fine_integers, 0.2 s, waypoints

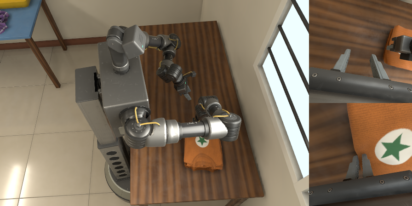R 419 -73 58, 0 0 -100, -20 -98 0, 10. L 393 98 187, 42 -16 -89, -22 -97 7, 50. Base. Camera 95 -693 1427, 6 53 -85, 98 -18 -4
41883,-7333,5837,-31223,3082,-12,1015,39270,9827,18696,29311,-2981,6746,5034,0,0,0

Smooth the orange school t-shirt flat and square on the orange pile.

41823,-7591,5716,-31248,3080,9,722,39293,9798,18690,29313,-2974,6749,5034,0,-1,-1
